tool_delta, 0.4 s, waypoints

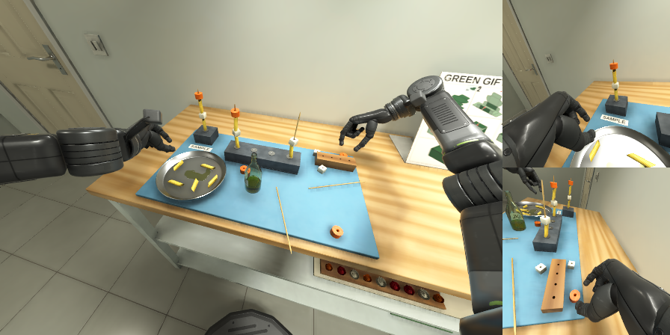R 350 344 472, -24 93 -29, -77 0 64, 20, tips 15 23 125, 16 71 126, 7 44 74, -10 41 66, -22 39 60. L -231 296 396, 28 83 48, 47 32 -83, 8, tips 15 -30 124, 15 -63 125, 7 -44 74, -9 -40 66, -21 -39 60. Base. Head -8 35. Camera 407, 2 70 71, 100 -2 0

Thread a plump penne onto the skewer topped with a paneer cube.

R500500500t500500500i500500500m500500500r500500499l501500499 L492506515493472458499t500500500i500500500m500500499r500500500l500500500 B500500500
